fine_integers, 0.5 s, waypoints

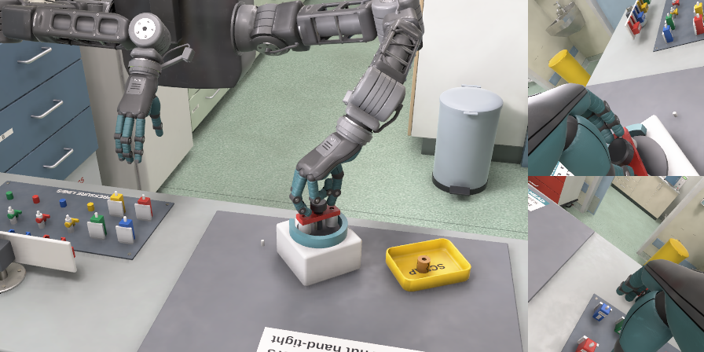R 451 89 177, 0 0 -100, 100 0 0, 96, tips 15 -12 123, 21 106 124, 4 106 125, -13 107 122. L 541 463 142, -1 1 -100, -64 77 1, 37, tips 15 -21 124, 23 -73 126, 7 -72 125, -10 -41 63. Camera 1470 642 753, -83 -25 -50, -27 96 -3
45075,8933,17671,-22206,-22206,-7,9600,1493,-1202,12307,2112,10563,12425,394,10632,12533,-1256,10667,12163,54102,46271,14218,10620,-29550,-205,3656,1547,-2116,12396,2347,-7303,12566,664,-7241,12541,-1014,-4068,6282

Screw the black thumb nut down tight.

45069,8943,17666,-22211,-22215,-8,9600,1492,-1200,12307,2112,10562,12425,393,10631,12533,-1256,10666,12164,54195,46107,14284,21376,-23038,-75,3611,1529,-2132,12396,2334,-7224,12597,662,-7251,12537,-1013,-4041,6587
